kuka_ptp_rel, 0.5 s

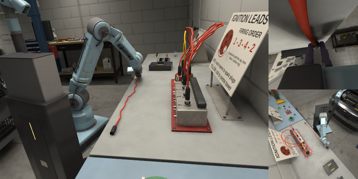R joints 67 23 42 121 47 23 76, 518 -178 22, 63 22 -74, -33 94 -1, 16. Torso joints 300. Base. Camera -602 -761 409, 81 46 -37, 46 -88 -9

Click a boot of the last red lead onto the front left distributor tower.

PTP_REL {A1 -8.84, A2 -6.97, A3 -12.15, A4 -8.33, A5 -28.54, A6 15.44, A7 7.61}
GRIP(0.3)
